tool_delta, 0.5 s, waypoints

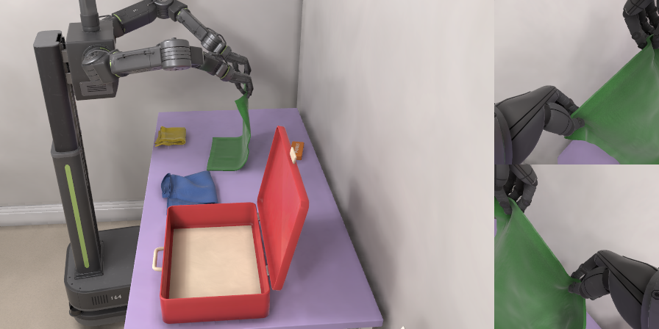R 0 786 1889, 25 97 8, 92 -26 28, 0, tips 12 35 105, 19 44 106, 2 42 107, -11 38 102, -23 40 92. L -10 786 2074, 26 97 -3, -96 26 11, 0, tips 12 -37 103, 18 -47 106, 3 -44 105, -10 -38 103, -23 -40 92. Base. Camera 1097, 0 51 86, 100 0 0

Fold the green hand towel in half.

R484542567495500500501t505533481i497481491m503487493l500500500 L490456566506500500500t505472483i499520490m501509495r500500500l500500500 B500500500
